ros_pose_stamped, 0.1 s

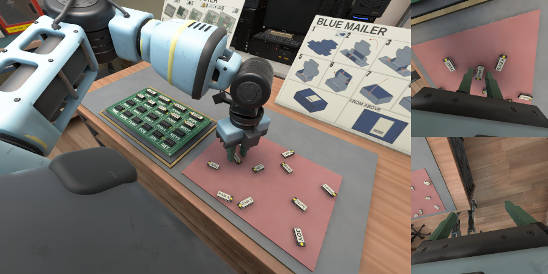R 436 -317 283, 0 0 -100, 0 -100 0, 110. L 467 169 37, 0 0 -100, 89 -45 0, 28. Base. Head 39 46. Camera 190 51 409, 53 44 -73, 63 -77 0
right_pose: {position: {x: 0.4359, y: -0.3167, z: 0.2832}, orientation: {x: 1.000, y: 0.000, z: 0.000, w: 0.000}}
right_gripper: {position: 0.1100}
left_pose: {position: {x: 0.4669, y: 0.1694, z: 0.0372}, orientation: {x: -0.851, y: -0.525, z: 0.000, w: 0.002}}
left_gripper: {position: 0.0282}
base: {forward: 0.0000, left: 0.0000, turn_left: 0.000}
head: {pan: 0.686, tilt: 0.811}

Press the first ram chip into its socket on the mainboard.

right_pose: {position: {x: 0.4356, y: -0.3168, z: 0.2834}, orientation: {x: 1.000, y: 0.000, z: 0.000, w: 0.000}}
left_pose: {position: {x: 0.4672, y: 0.1694, z: 0.0324}, orientation: {x: -0.851, y: -0.526, z: -0.001, w: 0.002}}
head: {pan: 0.684, tilt: 0.811}
